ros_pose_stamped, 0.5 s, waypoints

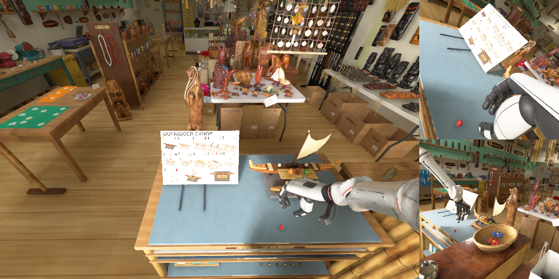R 504 16 132, 2 -3 -100, 58 81 -1, 28, tips 21 42 177, 33 91 178, 9 90 178, -14 57 94, -31 55 85. Base. Camera 21 189 804, 72 30 -62, 38 -92 0
pose: {position: {x: 0.5035, y: 0.0164, z: 0.1320}, orientation: {x: 0.307, y: 0.952, z: -0.012, w: 0.013}}
gripper: {position: 0.0275}
thumb: {thumb_x: 0.0213, thumb_y: 0.0419, thumb_z: 0.1769}
index: {index_x: 0.0334, index_y: 0.0911, index_z: 0.1780}
middle: {middle_x: 0.0092, middle_y: 0.0904, middle_z: 0.1783}
ring: {ring_x: -0.0143, ring_y: 0.0571, ring_z: 0.0940}
little: {little_x: -0.0306, little_y: 0.0555, little_z: 0.0850}
base: {forward: 0.0000, left: 0.0000, turn_left: 0.000}

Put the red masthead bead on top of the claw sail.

pose: {position: {x: 0.4678, y: 0.0249, z: 0.0734}, orientation: {x: 0.315, y: 0.949, z: -0.001, w: 0.002}}
gripper: {position: 0.0271}
thumb: {thumb_x: 0.0214, thumb_y: 0.0419, thumb_z: 0.1769}
index: {index_x: 0.0334, index_y: 0.0912, index_z: 0.1781}
middle: {middle_x: 0.0087, middle_y: 0.0905, middle_z: 0.1781}
ring: {ring_x: -0.0139, ring_y: 0.0570, ring_z: 0.0940}
little: {little_x: -0.0302, little_y: 0.0555, little_z: 0.0852}
base: {forward: 0.0001, left: -0.0002, turn_left: 0.000}
